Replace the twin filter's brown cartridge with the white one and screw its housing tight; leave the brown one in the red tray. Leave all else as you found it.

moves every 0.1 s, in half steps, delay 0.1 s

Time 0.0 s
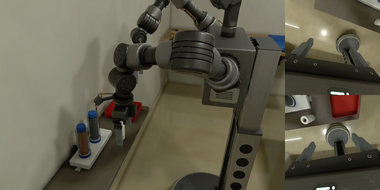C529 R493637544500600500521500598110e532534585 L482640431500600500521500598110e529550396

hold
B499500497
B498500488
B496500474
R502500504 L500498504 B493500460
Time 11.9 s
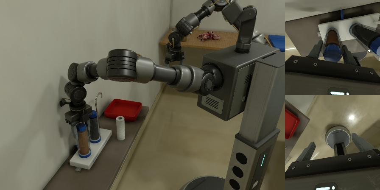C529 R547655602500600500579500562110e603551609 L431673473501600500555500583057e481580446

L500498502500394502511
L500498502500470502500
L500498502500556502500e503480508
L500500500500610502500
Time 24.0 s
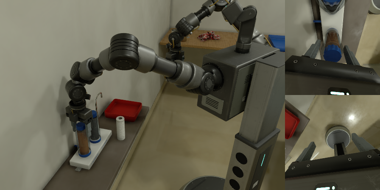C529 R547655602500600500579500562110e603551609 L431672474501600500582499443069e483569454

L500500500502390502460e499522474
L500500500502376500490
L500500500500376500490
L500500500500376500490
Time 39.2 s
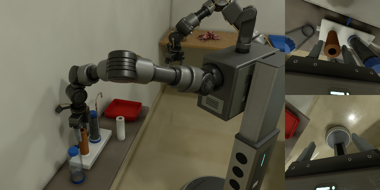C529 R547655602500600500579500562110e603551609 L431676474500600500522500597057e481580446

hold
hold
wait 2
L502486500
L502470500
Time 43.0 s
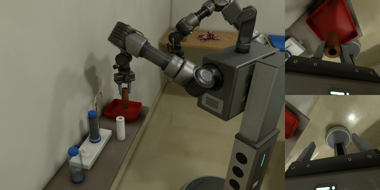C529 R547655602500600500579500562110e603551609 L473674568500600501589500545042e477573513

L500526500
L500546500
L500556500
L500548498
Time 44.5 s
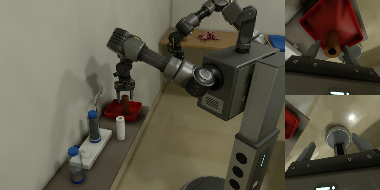C529 R547655602500600500579500562110e603551609 L473686568500600500589500545070e475581516

L500450498
L500430496
L502422484
L499428470
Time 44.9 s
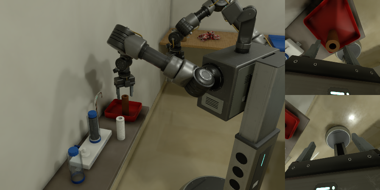C529 R547655602500600500579500562110e603551609 L473678568500600500589500545070e476575514

L497452447
L495474431498502500500
L495492411
L494502399500504500500
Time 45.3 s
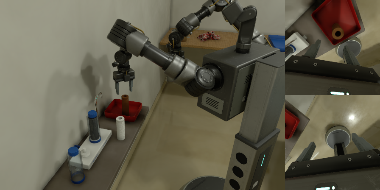C529 R547655602500600500579500562110e603551609 L473667559500600500589500545070e477569503

L495508391e482520392
L495512391500504500500
L493514391
L494516393498504500500
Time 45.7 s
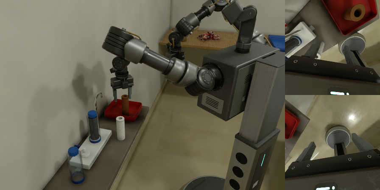C529 R547655602500600500579500562110e603551609 L472669535500600501591500542070e474573476

L496514401
L496512415
L496508439
L498506462
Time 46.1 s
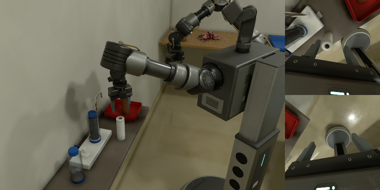C529 R547655602500600500579500562110e603551609 L471671517500600501591500541070e475580458

L500502482498502500500
L501500494
hold
hold
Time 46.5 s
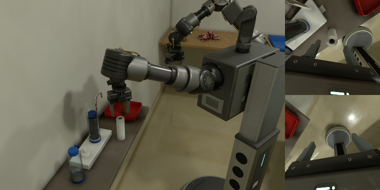C529 R547655602500600500579500562110e603551609 L471672513500600500592500540070e476581456

hold
L500512500
L500530500500500500493
L500554500
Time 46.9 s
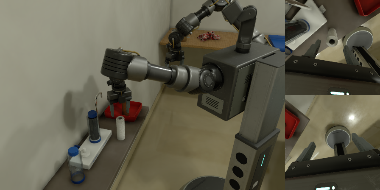C529 R547655602500600500579500562110e603551609 L471674513500600500592500540069e475582457

L498568502500500500489
L498562500
L498544500
L500520500
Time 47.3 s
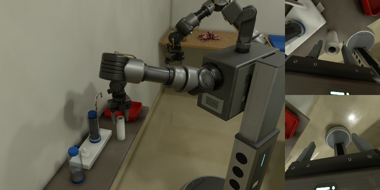C529 R547655602500600500579500562110e603551609 L470685513500600499592500540058e473586460

hold
hold
L500500500502500500479
L500500500
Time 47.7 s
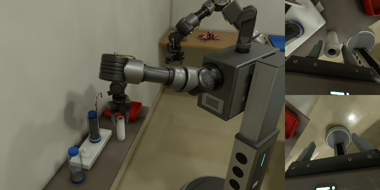C529 R547655602500600500579500562110e603551609 L470687513500600500592500540058e472587460

hold
hold
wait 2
L500488500
L500472498
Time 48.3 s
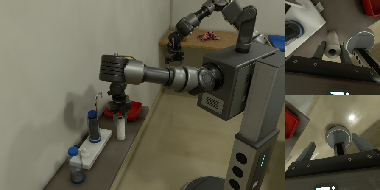C529 R547655602500600500579500562110e603551609 L470687513500600500592500540041e472588459

L497446492
L494428481
L482422458e535464449
L468430435498498500500e544456442
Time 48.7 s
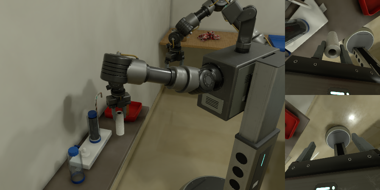C529 R547655602500600500579500562110e603551609 L469674509500600501592500540041e477583452

L449448421e547452446
L434468417e544452462
L419482420e533466475
L413488425500498502500e518488484
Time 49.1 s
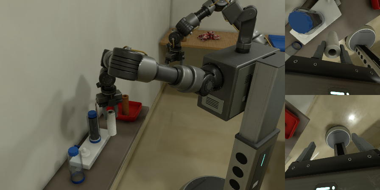C529 R547655602500600500579500562110e603551609 L457666493501600500591499541041e485575443

L408494429
L408498431498498502500
L414502435
L423502446
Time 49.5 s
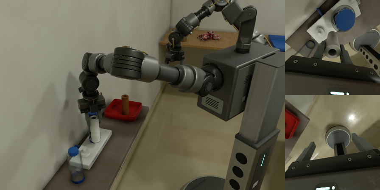C529 R547655602500600500579500562110e603551609 L439666480500600500591500542041e485576443

L444500460
L464500476500498502500
L483500488
hold
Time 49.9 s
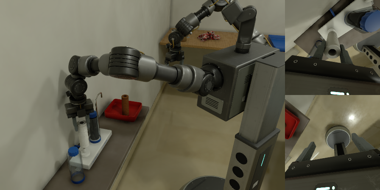C529 R547655602500600500579500562110e603551609 L431666474500600500590500543041e484576445

L500498500
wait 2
L500508502
L500518502
L500526500
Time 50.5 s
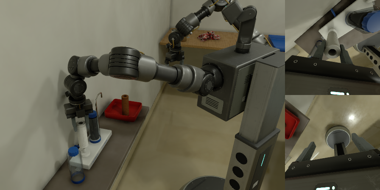C529 R547655602500600500579500562110e603551609 L431666474500600500590500543041e483577445

L502530500
L502530500
L502530500
L500526500
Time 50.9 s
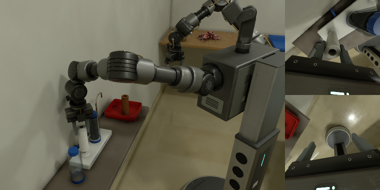C529 R547655602500600500579500562110e603551609 L431673474500600500590500543041e482581445

L500522500
L500512500
hold
hold
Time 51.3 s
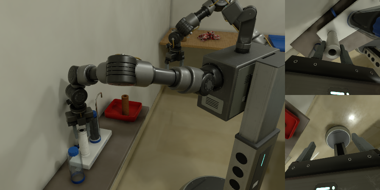C529 R547655602500600500579500562110e603551609 L431676474500600500590500543042e481583444

hold
L500500500
hold
hold
L500500500
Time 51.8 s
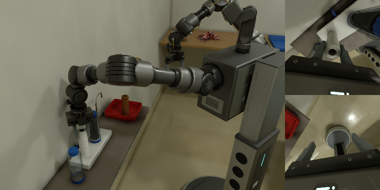C529 R547655602500600500579500562110e603551609 L431676474500600500590500543041e481583444

L500500500500500500528
hold
hold
hold
